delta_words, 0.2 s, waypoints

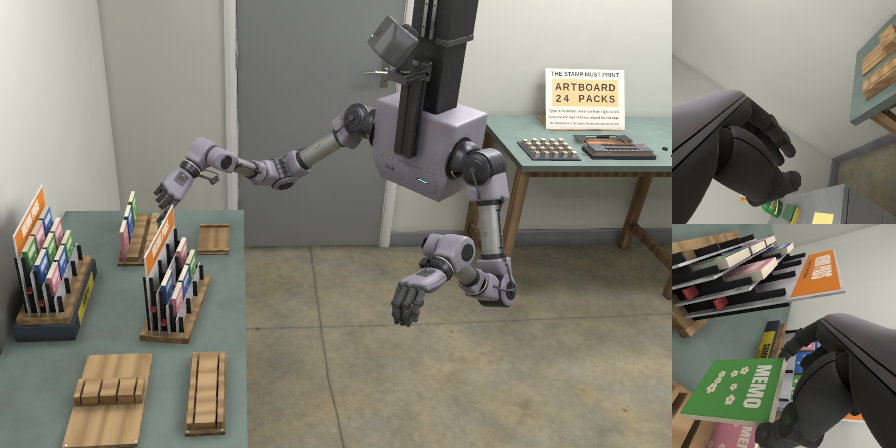R -464 1001 1764, -64 77 -6, -2 -9 -100, 47, tips 15 4 124, 24 88 125, 5 44 64, -12 42 57, -28 39 52. L 218 961 1243, -22 80 -55, 74 50 45, 14, tips 15 -32 124, 22 -62 125, 5 -61 125, -12 -62 122, -31 -63 110. Base. Camera 1189, 3 50 87, 100 -6 0

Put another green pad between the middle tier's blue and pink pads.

R right 7 up 6 close 15t502508500i499492500m500500500r500499501l500499501 L right 0 open 1t500500500i500499500m500500500r500500500l500500500 B500500500
